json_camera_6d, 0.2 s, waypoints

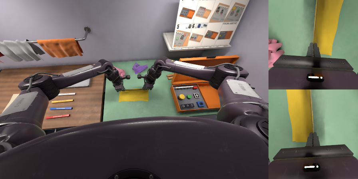R 82 -10 755, -25 47 85, -7 -88 47, 2. L -88 0 751, 24 44 86, 7 88 -47, 2. Base. Head -6 62. Camera 710, 0 -47 -88
{"right": {"position": [0.082, -0.010, 0.755], "rotation": [-0.966, -0.056, -0.252, -0.071, -0.882, 0.467], "gripper": 0.002}, "left": {"position": [-0.088, 0.000, 0.751], "rotation": [0.967, -0.172, -0.186, 0.067, 0.881, -0.468], "gripper": 0.002}, "base": [0.000, 0.000, 0.000], "head": [-0.101, 1.079]}

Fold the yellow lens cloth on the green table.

{"right": {"position": [0.079, -0.027, 0.796], "rotation": [-0.967, -0.061, -0.249, -0.065, -0.881, 0.469], "gripper": 0.000}, "left": {"position": [-0.091, -0.017, 0.791], "rotation": [0.965, -0.182, -0.191, 0.074, 0.881, -0.468], "gripper": 0.000}, "base": [-0.001, 0.000, 0.001], "head": [-0.101, 1.079]}
